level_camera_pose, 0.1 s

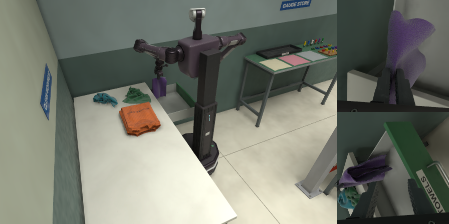R 230 1013 1971, -75 64 16, 63 77 -14, 44. L -133 1006 1941, -13 94 32, 41 34 -84, 8. Base. Camera 1921, -2 60 80, 100 3 0
R557753743425564516563577486044 L467751735487594532541534416008 B500500500

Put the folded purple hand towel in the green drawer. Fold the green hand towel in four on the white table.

L467755734485593535540538417005
